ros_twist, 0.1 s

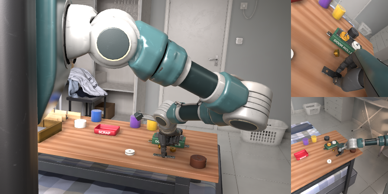R 497 -372 16, 7 -2 -100, 94 -33 7, 2, tips 15 36 125, 16 61 126, 6 45 63, -10 43 56, -22 42 51. Camera -478 -177 432, 97 -11 -20, -10 -99 6

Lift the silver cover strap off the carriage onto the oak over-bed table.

twist: {linear: {x: 0.000, y: 0.000, z: 0.000}, angular: {x: 0.00, y: 0.00, z: 0.00}}
gripper: {position: 0.005}
thumb: {thumb_x: 0.000, thumb_y: -0.024, thumb_z: 0.000}
index: {index_x: -0.003, index_y: 0.016, index_z: 0.000}
middle: {middle_x: 0.000, middle_y: 0.000, middle_z: 0.000}
ring: {ring_x: 0.000, ring_y: 0.000, ring_z: 0.000}
little: {little_x: 0.000, little_y: 0.000, little_z: 0.000}
